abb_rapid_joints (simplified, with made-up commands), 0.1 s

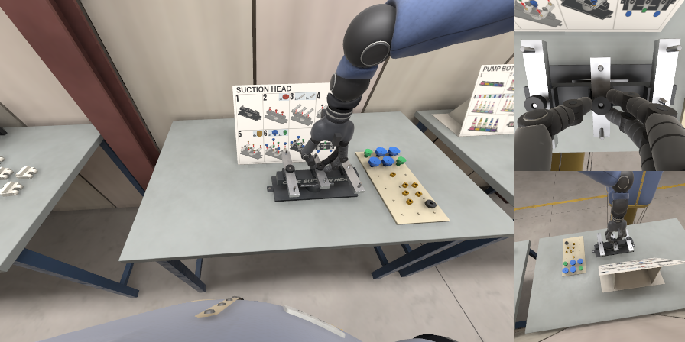R joints 127 33 -121 130 -64 18 -95, 579 -129 127, 0 -1 -100, 15 -99 1, 19, tips 0 -22 176, 15 20 178, -15 20 178. Torso joints 614. Base. Camera 133 7 577, 65 11 -76, 16 -99 0
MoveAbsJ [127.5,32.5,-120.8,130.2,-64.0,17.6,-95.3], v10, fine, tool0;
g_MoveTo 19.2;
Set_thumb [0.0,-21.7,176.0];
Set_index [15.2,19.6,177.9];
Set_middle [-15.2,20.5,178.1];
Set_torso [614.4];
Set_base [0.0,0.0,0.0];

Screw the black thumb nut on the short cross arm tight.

MoveAbsJ [126.8,32.9,-119.8,130.1,-65.0,17.9,-71.5], v40, fine, tool0;
g_MoveTo 4.7;
Set_thumb [0.0,-14.7,173.7];
Set_index [15.2,13.2,176.2];
Set_middle [-15.2,13.7,176.1];
Set_torso [612.9];
Set_base [-0.1,0.0,0.0];
